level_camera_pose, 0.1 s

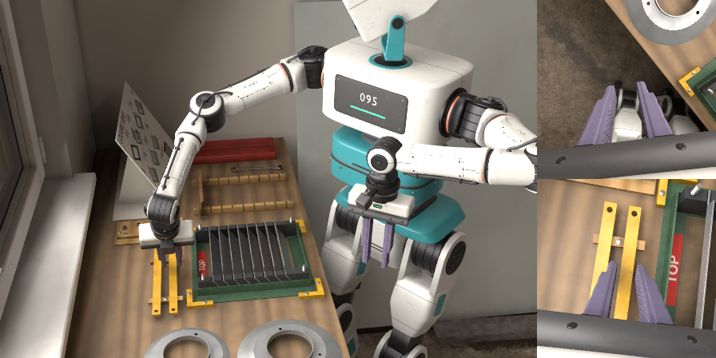R -260 1094 1393, -5 91 42, 99 0 13, 27. L 226 917 1172, 0 100 1, -90 0 43, 31. Base. Camera 1135, 0 52 85, 100 1 0
R435773598495591542599500513027 L557729543500600501410500543031 B500500500

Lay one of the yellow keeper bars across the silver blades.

R436775595494591542599500513027
